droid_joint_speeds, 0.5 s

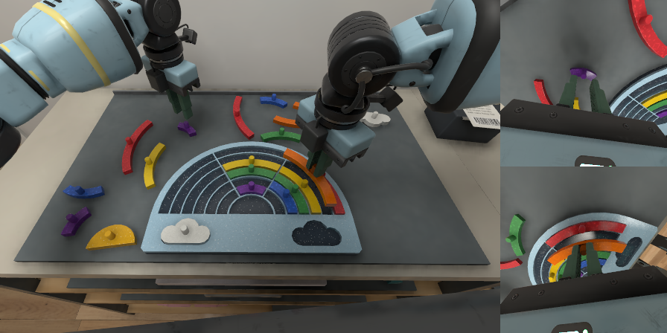R joints 139 38 -108 116 -78 79 -41, 443 -151 83, 0 0 -100, -91 -42 0, 11. L joints 117 14 -81 58 85 -96 2, 640 115 73, 0 -1 -100, -67 -74 0, 24. Torso joints 386. Base. Head -5 53. Camera 196 -6 421, 60 -5 -79, -9 -100 0

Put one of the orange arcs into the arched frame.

[-0.12, 0.02, -0.06, 0.03, -0.15, -0.09, 0.03, 1.00, -0.12, 0.01, -0.02, 0.02, -0.07, 0.10, 0.00, 0.78, 0.000, 0.000, 0.000, 0.000, 0.00, 0.00]
